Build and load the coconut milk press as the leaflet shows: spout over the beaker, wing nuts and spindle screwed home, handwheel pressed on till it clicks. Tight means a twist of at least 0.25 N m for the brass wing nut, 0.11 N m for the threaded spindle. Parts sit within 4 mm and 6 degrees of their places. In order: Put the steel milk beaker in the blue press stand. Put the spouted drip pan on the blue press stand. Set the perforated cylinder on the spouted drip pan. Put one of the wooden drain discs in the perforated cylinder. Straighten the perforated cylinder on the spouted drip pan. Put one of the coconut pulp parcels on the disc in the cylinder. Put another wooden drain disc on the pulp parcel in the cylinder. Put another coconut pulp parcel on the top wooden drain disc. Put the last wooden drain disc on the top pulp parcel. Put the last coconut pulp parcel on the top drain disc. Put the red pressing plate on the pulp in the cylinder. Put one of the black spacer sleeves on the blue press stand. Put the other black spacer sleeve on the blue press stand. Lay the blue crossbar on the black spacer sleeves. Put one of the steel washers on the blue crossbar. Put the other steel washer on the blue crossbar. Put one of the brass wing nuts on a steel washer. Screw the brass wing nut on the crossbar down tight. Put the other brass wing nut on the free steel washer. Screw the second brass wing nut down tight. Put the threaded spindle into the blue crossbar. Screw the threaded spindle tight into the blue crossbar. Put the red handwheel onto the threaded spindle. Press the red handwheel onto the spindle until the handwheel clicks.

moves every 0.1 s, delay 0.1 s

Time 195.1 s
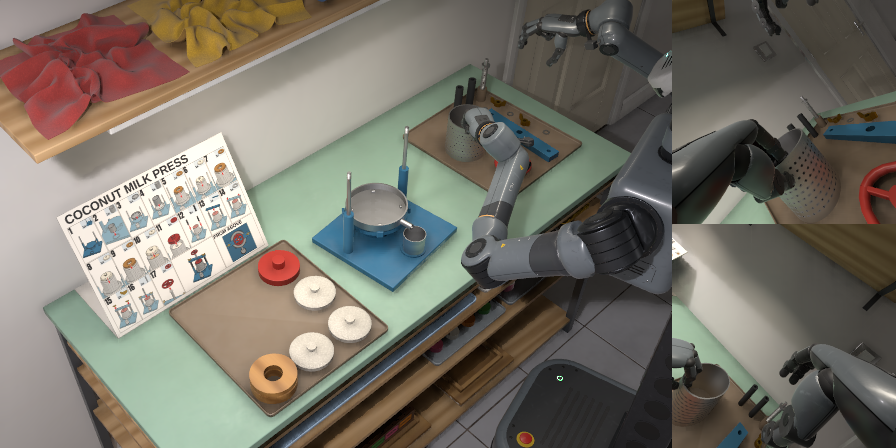C545 R625791702471594518421466551066t517505623i527588625m506588625r487540566e730804659 L589838678492589545519546413000t516462623i524446624m506446625r487460560e578820548

L500491499r500499498
L500483499i499509496m500511494
L499477498t503479491i499510495m500512493
L494470492501501500500t504476490i499511495m500513493r500499499e485486496
L488465485
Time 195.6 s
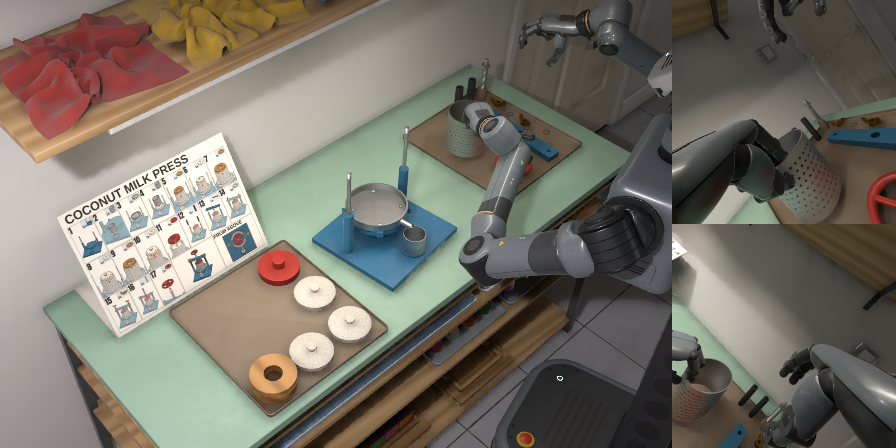C545 R625791702471594518421466551066t517505623i527588625m506588625r487540566e730804659 L588831677492589545519546413000t516462623i524446624m506447625r487459558e574816548

L482460478500502500500r500499499
L479456474500503500500m500513493r500499499
L477455473500503500500
L477455472500502500500
L478454472500502500500
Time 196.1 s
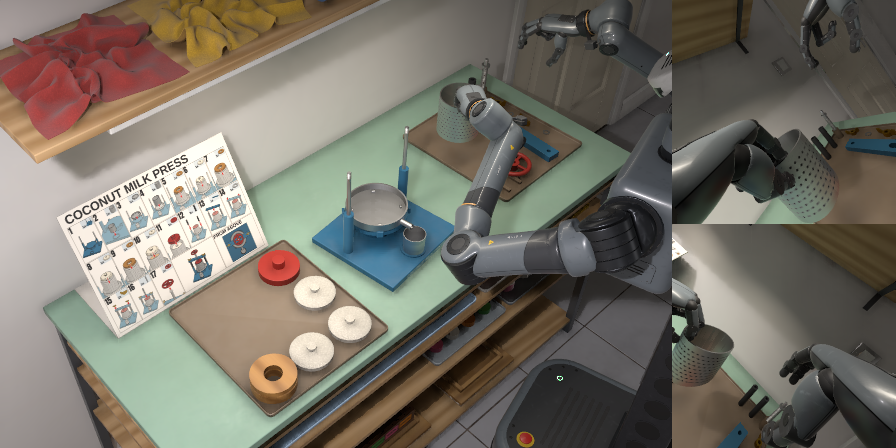C545 R625791702471594518421466551066t517505623i527588625m506588625r487540566e730804659 L577809665494589546515546413000t517462623i524446624m506447624r486457556e562806538

L478455473500503500500
L478455473e483472477
L477455472501502500500e485471477
L477454472501503500500
L477455472
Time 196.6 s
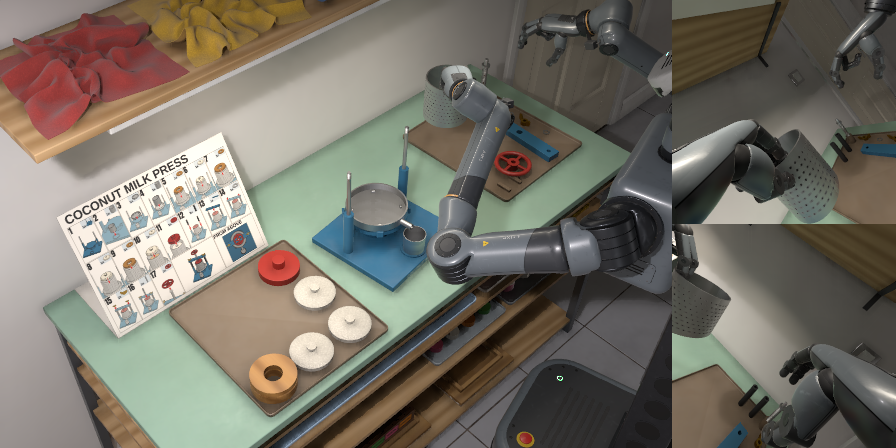C545 R625791702471594518421466551066t517505623i527588625m506588625r487540566e730804659 L566788652495589546512546412000t517462623i524446624m506447624r486457556e555794528

L475458470500502500500
L474463467500503500500
L470470463500503500500
L467478460500503500500
L464488458
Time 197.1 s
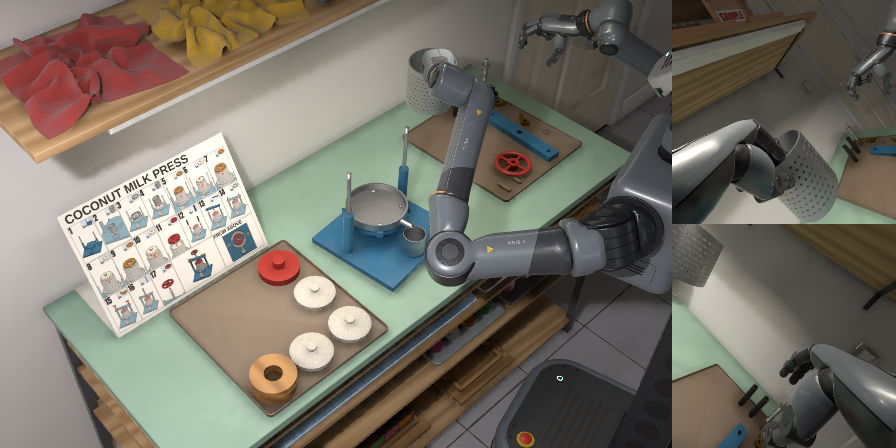C545 R625791702471594518421466551066t517505623i527588625m506588625r487540566e730804659 L551767633498589546507546412000t517462623i524446624m506448624r486457556e551782511

L464494457501502500500
L463498457500502500500
L463500457500503500500
L464506458500503500500
L466515460500503500500
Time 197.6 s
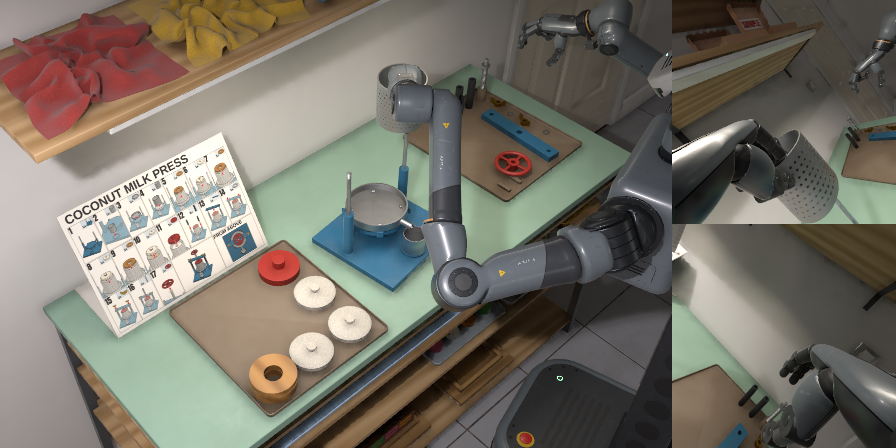C545 R625791702471594518421466551066t517505623i527588625m506588625r487540566e730804659 L531765610499588547502547412000t517462623i524446624m506448624r486457556e555783495

L472530468500502499500
L480543477500502499500
L489552488500503500500
L495554496500503500500
L499555500500502500500e511521493
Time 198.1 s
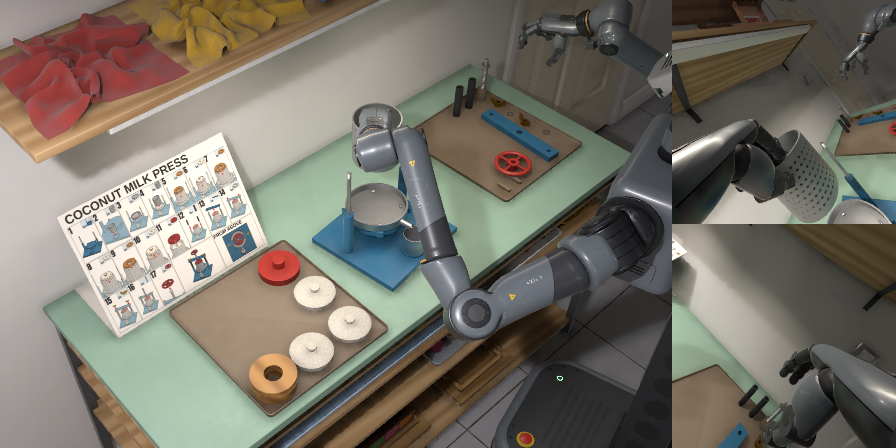C545 R625791702471594518421466551066t517505623i527588625m506588625r487540566e730804659 L521785598502588547498547412000t517462623i524446624m506448624r486457556e560795488

L500554500500502500500e511520494
L501548500500502500500e510519496
L500541500
L500532500
L500524500
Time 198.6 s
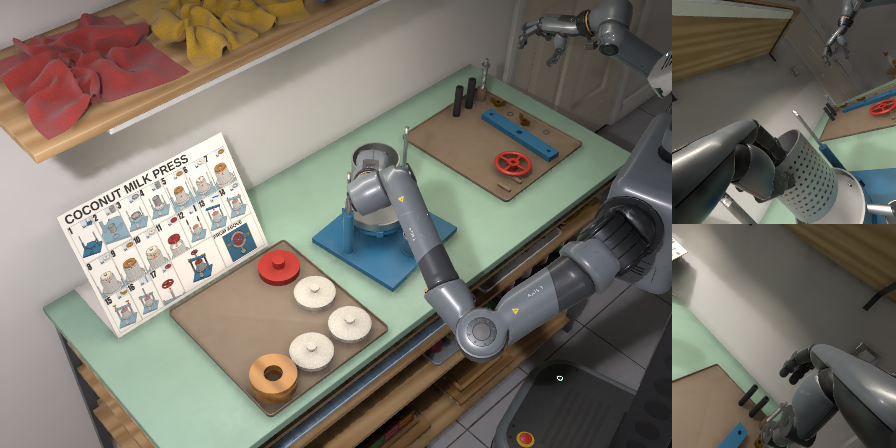C545 R625791702471594519421466551066t517505623i527588625m506588625r487540566e730804659 L521809598504588547495547412000t517462623i524446624m506448624r486457556e565803486

L501513500
hold
hold
hold
L500499499t503476490m500513492
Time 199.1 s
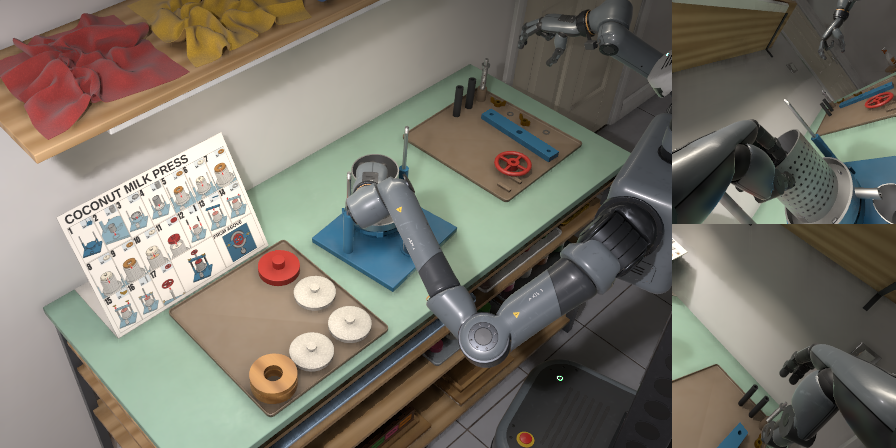C545 R625791702471594519421466551066t517505623i527588625m506588625r487540566e730804659 L521816598504589546495546412000t517462623i524446624m506448624r486457556e566805486

hold
hold
hold
hold
L504500501499501501500
L507502502498501502500
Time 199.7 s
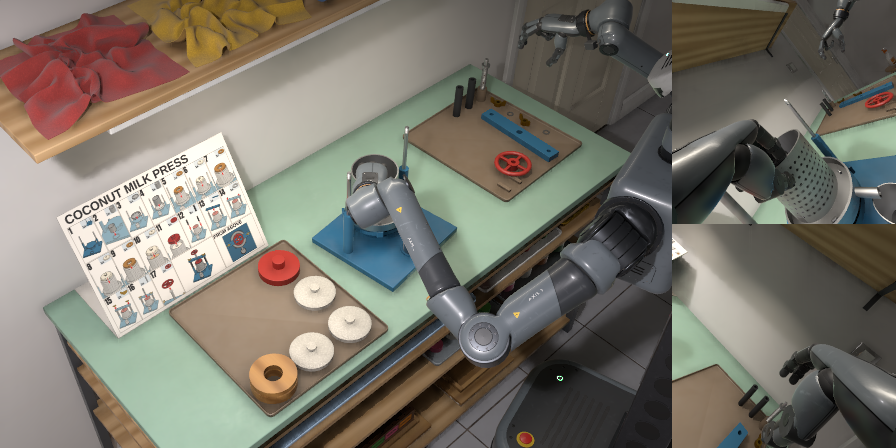C545 R625791702471594519421466551066t517505623i527588625m506588625r487540566e730804659 L521816598504589546495546412000t517462623i524446624m506448624r486457556e566805486

L506505502498500502500
L503507501
L501507500
L500505499
L500502500
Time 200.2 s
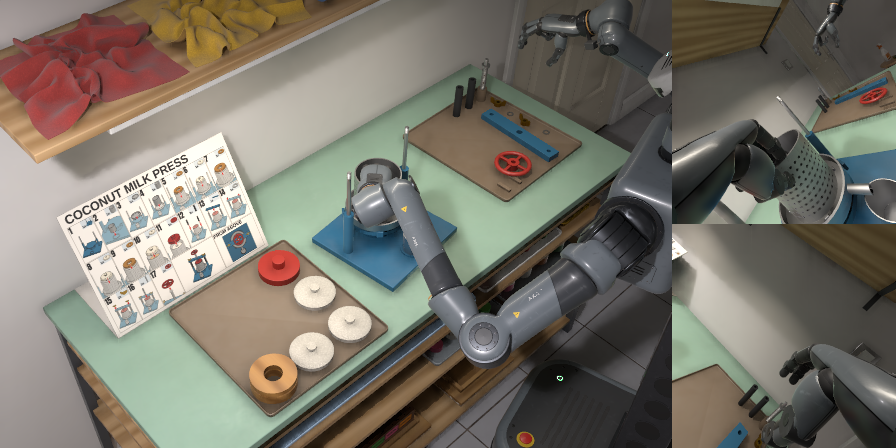C545 R625791702471594519421466551066t517505623i527588625m506588625r487540566e730804659 L522820598502590544494544410000t517462623i524446624m506448624r486457556e567806485

L500500500
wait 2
Lt501488496i500505498m500507496
Lt500501500i500501500m500501500
Li500499500m500499500
Lt500502500i500499500m500499500
Lt500502500i500498500m500498500
Lt500502500i500497500m500497500
Lt500508500i501490500m500489500r500501504
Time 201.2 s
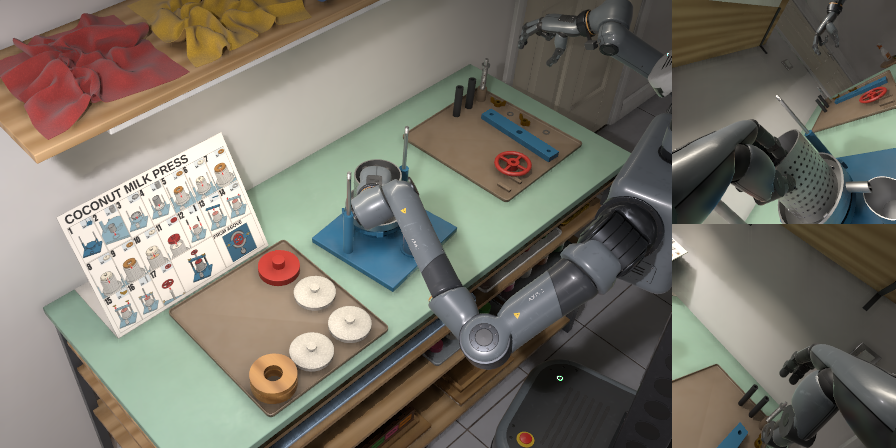C545 R625791702471594519421466551066t517505623i527588625m506588625r487540566e730804659 L522820598502590544494544410005t517465624i524443624m506445625r486457556e567806485

Lt500510500i501489500m500487500r500501505
Lt500508500i501492500r500501505
Lt500504500r500501505
Lr500501505
Lr500501504
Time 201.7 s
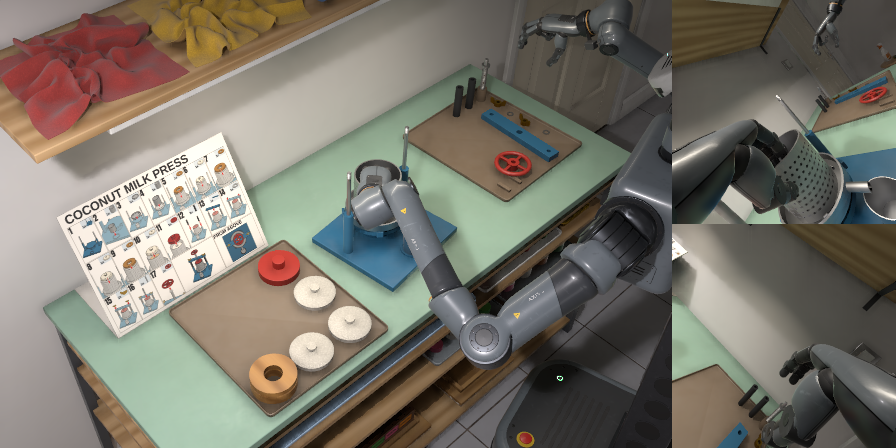C545 R625791702471594519421466551066t517505623i527588625m506588625r487540566e730804659 L522820598502590544494544410026t517475624i525432624m506432625r487459564e567806485

Lr500501503
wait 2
L500494500
L500487500
L500478500
L501474497
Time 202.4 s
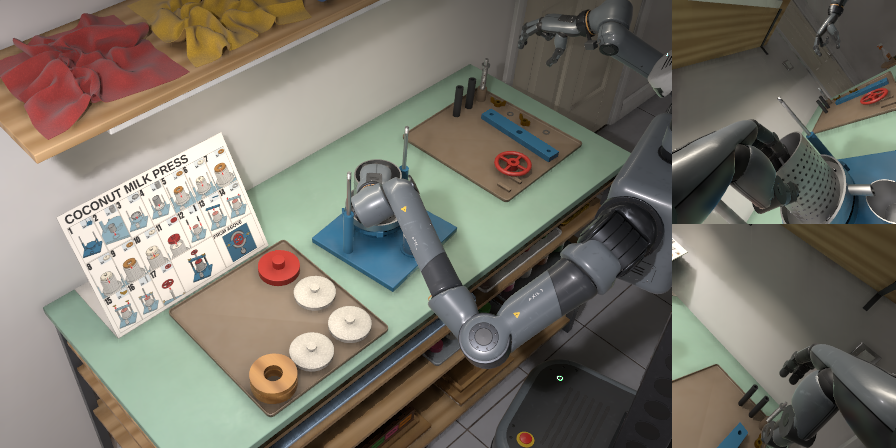C545 R625791702471594519421466551066t517505623i527588625m506588625r487540566e730804659 L522816598502590544494544410026t517475624i525432624m506432625r487460567e566804485

L503477485499498500500
L505484470498495500500
L507492457498494500500
L508498451498493500500
L504504450497493500500
